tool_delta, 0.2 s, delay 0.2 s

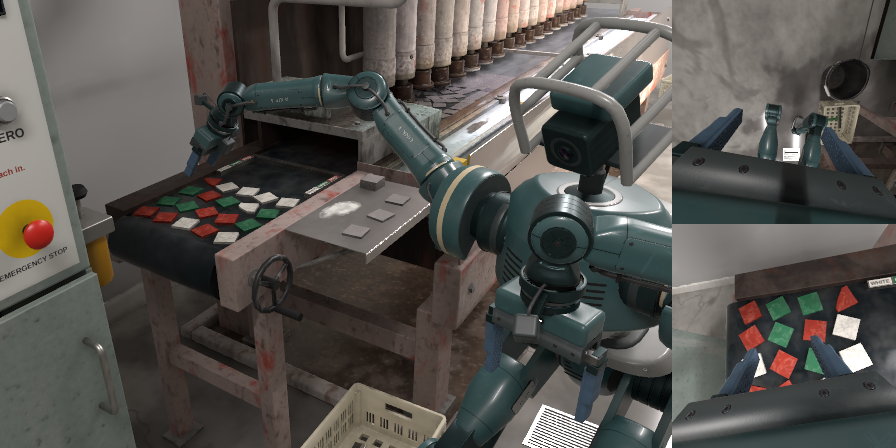R -334 516 1375, -49 83 25, 47 1 88, 72. L 230 503 574, 0 100 0, -68 0 73, 110. Base. Camera 1433, -1 44 90, 100 2 0

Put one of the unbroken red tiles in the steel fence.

R526456571510521489484 L500500500
